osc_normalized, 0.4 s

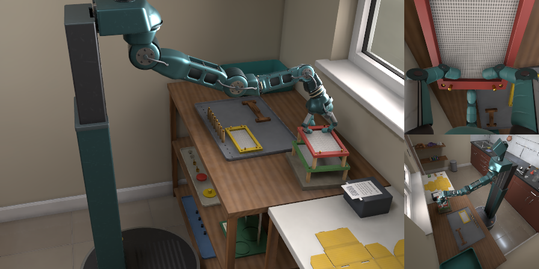R 712 -84 138, 0 0 -100, -80 59 0, 44, tips 0 -31 137, 26 15 137, -26 15 136. Base. Camera -92 -1473 1056, 21 83 -52, 97 -24 0

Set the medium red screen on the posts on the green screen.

[-0.007, 0.006, 0.075, 0.000, 0.000, 0.000, 0.42, 0.000, 0.000, 0.000, 0.000, 0.000, 0.000, 0.000, 0.000, 0.000, 0.000, 0.000, 0.000]
